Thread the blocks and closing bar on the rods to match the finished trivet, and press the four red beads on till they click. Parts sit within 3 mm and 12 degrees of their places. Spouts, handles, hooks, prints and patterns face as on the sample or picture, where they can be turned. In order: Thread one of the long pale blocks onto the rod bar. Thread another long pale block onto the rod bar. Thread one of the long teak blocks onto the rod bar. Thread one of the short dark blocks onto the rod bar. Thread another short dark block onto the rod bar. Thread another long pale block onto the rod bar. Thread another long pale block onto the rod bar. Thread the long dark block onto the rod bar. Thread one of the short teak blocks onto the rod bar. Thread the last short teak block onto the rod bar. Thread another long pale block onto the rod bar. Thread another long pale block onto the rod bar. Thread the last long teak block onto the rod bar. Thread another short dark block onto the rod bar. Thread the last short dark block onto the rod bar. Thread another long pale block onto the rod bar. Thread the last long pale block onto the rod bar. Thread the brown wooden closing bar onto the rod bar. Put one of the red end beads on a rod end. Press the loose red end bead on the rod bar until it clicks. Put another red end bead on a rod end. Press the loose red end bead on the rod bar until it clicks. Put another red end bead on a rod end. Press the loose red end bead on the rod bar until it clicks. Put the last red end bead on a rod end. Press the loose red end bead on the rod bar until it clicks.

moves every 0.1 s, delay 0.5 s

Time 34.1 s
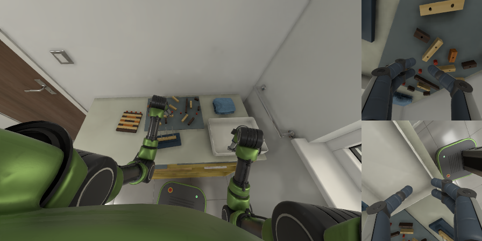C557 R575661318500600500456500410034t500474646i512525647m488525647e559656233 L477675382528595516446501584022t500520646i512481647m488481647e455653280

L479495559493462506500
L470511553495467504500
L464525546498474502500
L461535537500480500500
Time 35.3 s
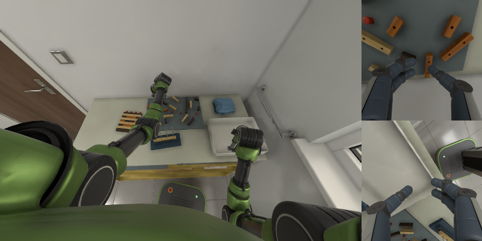C557 R575661317500600500456500410034t500474646i512525647m488525647e558656232 L455683422502599516401500515022t500520646i512481647m488481647e459626325

L501507499
L501514499
L501517498
L501514498
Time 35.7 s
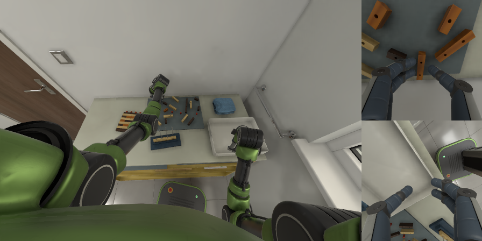C557 R575661317500600500456500410034t500474646i512525647m488525647e558656232 L453686423502599517401500512022t500520646i512481647m488481647e459625326

L501509498
L500505499
L500502499
hold
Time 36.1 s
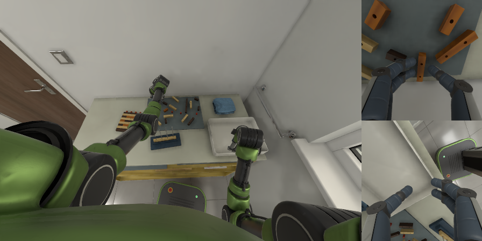C557 R575661317500600500456500410034t500474646i512525647m488525647e558656232 L453688423502599517401500512022t500520646i512481647m488481647e459625326

hold
hold
hold
hold
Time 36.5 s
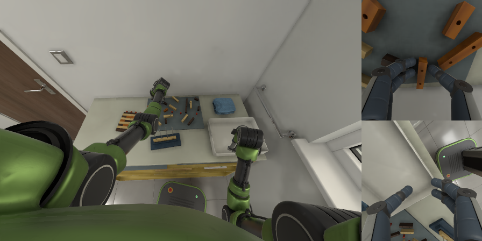C557 R575661317500600500456500410034t500474646i512525647m488525647e558656232 L454692423502599517401500512022t500520646i512481647m488481647e459624327

L500499498
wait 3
Lt500495500i500506500m500506500
hold
Lt500494500i500506500m500506500
Lt500494500i500506500m500506500
Lt500498499i500502499m500502499
Lt500495498i500505498m500504498
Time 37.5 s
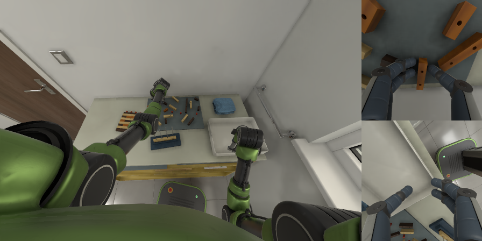C557 R575661317500600500456500410034t500474646i512525647m488525647e558656232 L454693423502599517401500512020t500519646i512482647m488482647e459624326

L500494499t500495497
L500482499501501500500i500504498
L505469494501503500500
L513459487500506500500
L524455477498511501500
